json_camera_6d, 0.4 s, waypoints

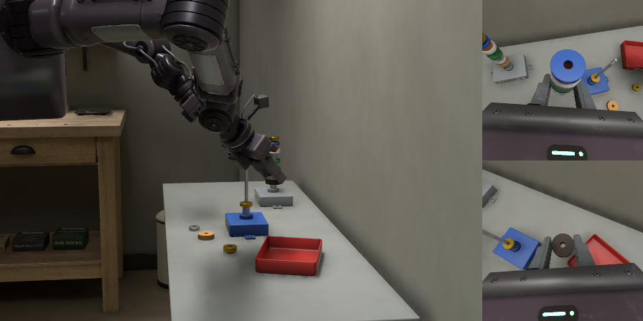R 69 32 1516, 56 62 56, 62 14 -78, 34. L -37 -69 1758, 69 72 1, -17 18 -97, 34. Base. Camera 467, 0 -98 -18
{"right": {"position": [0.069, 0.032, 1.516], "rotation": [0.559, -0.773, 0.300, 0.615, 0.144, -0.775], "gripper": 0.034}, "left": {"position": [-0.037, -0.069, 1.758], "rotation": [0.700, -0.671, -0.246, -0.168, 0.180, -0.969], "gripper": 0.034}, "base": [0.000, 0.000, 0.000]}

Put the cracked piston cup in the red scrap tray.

{"right": {"position": [0.109, 0.135, 1.442], "rotation": [0.637, -0.752, 0.173, 0.433, 0.163, -0.886], "gripper": 0.031}, "left": {"position": [-0.037, -0.070, 1.757], "rotation": [0.699, -0.672, -0.246, -0.168, 0.180, -0.969], "gripper": 0.000}, "base": [0.000, 0.000, 0.000]}
